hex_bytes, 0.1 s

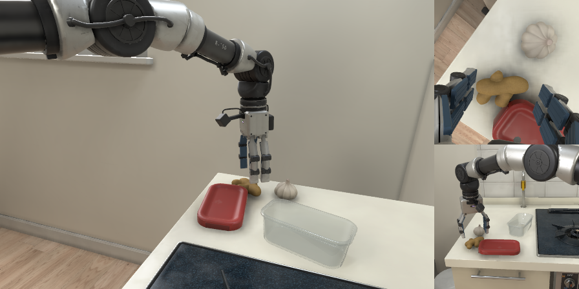R 106 264 678, 8 100 1, 16 0 -99, 89. Camera 327, 1 28 96, 100 -4 0

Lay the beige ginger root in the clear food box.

80B7F381C814821802148
